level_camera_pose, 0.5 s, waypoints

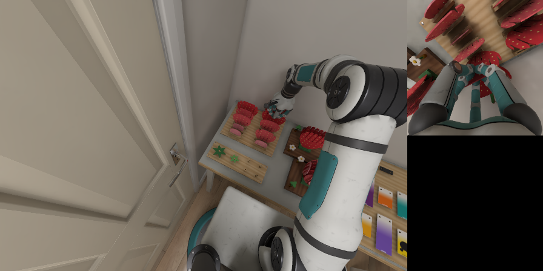R 363 708 529, 0 100 0, 48 0 88, 11, tips 0 -11 145, 9 -2 147, 7 12 147, -7 12 147, -9 -2 147. Base. Camera 831, 0 87 50, 100 0 0
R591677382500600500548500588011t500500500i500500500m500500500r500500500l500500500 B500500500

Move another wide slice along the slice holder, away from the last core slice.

R591677382500600500548500588026t500490501i514497501m506504500r495503500l486497500
